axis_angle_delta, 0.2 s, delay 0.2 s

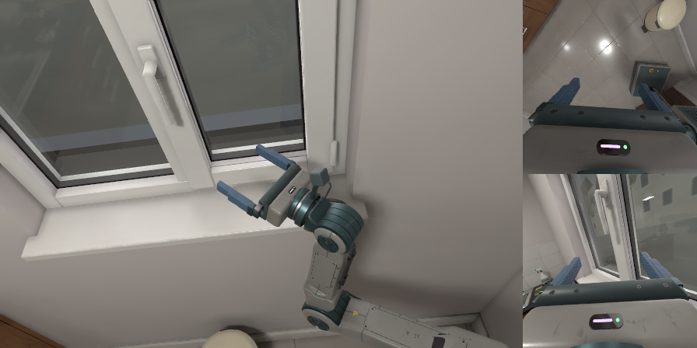R 661 -143 1404, 98 10 18, 12 -98 -14, 110. L 440 620 1239, 0 0 -100, 0 -100 0, 110. Camera 271 132 1969, 49 -39 -78, -74 -66 -13

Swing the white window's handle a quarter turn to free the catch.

right position: 6.0 2.6 9.1; rotation: -0.32 -0.35 -0.88 19.1
left position: 0.0 0.0 0.0
